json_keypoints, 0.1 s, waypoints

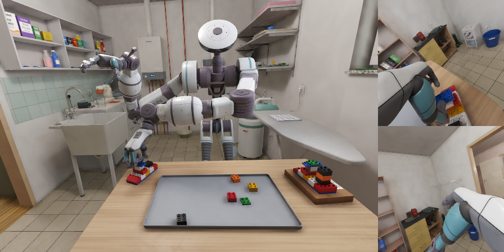R 567 -548 495, 82 20 -54, 45 -80 39, 119, tips 21 -14 152, 30 130 154, 6 130 155. L 671 -394 73, 4 1 -100, -96 29 -4, 27, tips 24 -25 133, 25 -90 135, 9 -55 93. Camera 1380 -53 482, -95 -12 -29, -11 99 -5
{"right": {"points": [469.0, -571.3, 559.6, 536.1, -491.9, 467.8, 598.6, -603.6, 522.1], "thumb": [21.3, -13.6, 151.9], "index": [29.9, 129.6, 153.6], "middle": [5.7, 130.3, 154.5]}, "left": {"points": [665.8, -395.7, 193.3, 648.6, -387.6, 72.5, 693.6, -401.1, 74.3], "thumb": [23.6, -24.7, 132.5], "index": [24.7, -89.6, 135.4], "middle": [8.7, -54.6, 92.7]}}

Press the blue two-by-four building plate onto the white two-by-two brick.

{"right": {"points": [469.3, -571.6, 559.6, 535.9, -491.8, 467.8, 599.0, -603.1, 522.1], "thumb": [21.2, -13.5, 151.9]}, "left": {"points": [663.2, -396.4, 195.4, 646.1, -388.3, 74.6, 690.8, -401.8, 76.4], "thumb": [24.3, -25.4, 133.4], "index": [24.8, -90.3, 134.9], "middle": [8.7, -54.6, 92.8]}}
